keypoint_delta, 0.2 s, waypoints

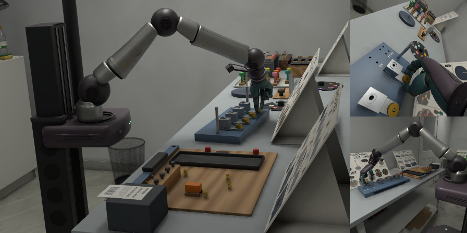R 293 514 2039, -1 100 -2, 36 2 93, 30, tips 15 24 124, 24 69 125, 6 69 125, -10 40 66, -21 39 59. Base. Camera 568, -2 25 97, 100 6 0

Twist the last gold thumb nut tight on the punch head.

R500500500503500508498499493t500504500i500495500m500496500l500500500 B500500500
